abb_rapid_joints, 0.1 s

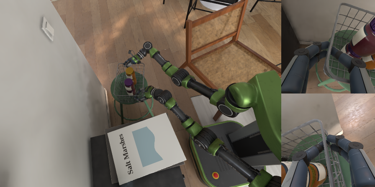R joints 61 64 40 75 -93 52, 632 -803 584, 79 -15 -60, -38 -88 -28, 0, tips 0 -7 144, 12 6 146, -12 11 146. L joints -61 64 41 -15 -36 133, 601 -493 586, 82 -14 -56, -9 -99 11, 0, tips 0 9 144, 12 -4 146, -12 -7 146. Torso joints 48. Camera 592 13 1623, -2 -45 -89, -97 21 -8
T_ROB_R: MoveAbsJ [61.0,64.0,40.2,74.9,-92.7,51.7], vmax, fine, tool0;
T_ROB_R: g_MoveTo 0.0;
T_ROB_R: Set_thumb [0.0,-6.7,144.3];
T_ROB_R: Set_index [11.5,5.7,145.6];
T_ROB_R: Set_middle [-11.5,11.4,145.9];
T_ROB_L: MoveAbsJ [-61.4,63.8,41.1,-14.5,-35.9,132.6], vmax, fine, tool0;
T_ROB_L: g_MoveTo 0.0;
T_ROB_L: Set_thumb [0.0,9.1,143.9];
T_ROB_L: Set_index [11.5,-4.3,145.9];
T_ROB_L: Set_middle [-11.5,-6.8,146.3];
Set_torso [48.0];

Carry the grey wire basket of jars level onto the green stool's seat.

T_ROB_R: MoveAbsJ [61.0,63.8,40.1,75.0,-92.6,51.5], vmax, fine, tool0;
T_ROB_R: g_MoveTo 0.5;
T_ROB_R: Set_thumb [0.0,-7.7,144.3];
T_ROB_R: Set_index [11.5,5.7,146.6];
T_ROB_R: Set_middle [-11.5,11.4,146.9];
T_ROB_L: MoveAbsJ [-61.4,63.6,40.8,-14.6,-35.3,132.8], vmax, fine, tool0;
T_ROB_L: Set_thumb [0.0,10.1,143.9];
T_ROB_L: Set_index [11.5,-4.3,146.9];
T_ROB_L: Set_middle [-11.5,-6.8,147.3];
